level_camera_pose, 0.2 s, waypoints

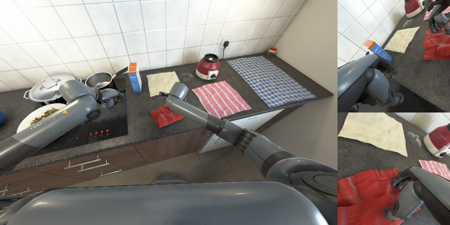R 51 595 446, -7 97 -22, 33 24 91, 60, tips 17 8 124, 27 84 125, 6 86 124, -16 85 121. L -267 474 373, 0 100 1, -30 1 -95, 50, tips 16 -14 124, 27 -80 125, 6 -81 125, -16 -80 121. Base. Head -2 55. Camera 1520, 0 82 57, 100 0 0
R513649362493597478533524591060t500500500i500500500m500500500r500500500 L433618343500600501470501405050t500500500i500500500m500500500r500500500 B500500500 E500500

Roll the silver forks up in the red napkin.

R510650364495597476519525595062i500503500 L433619343500600501470501405050
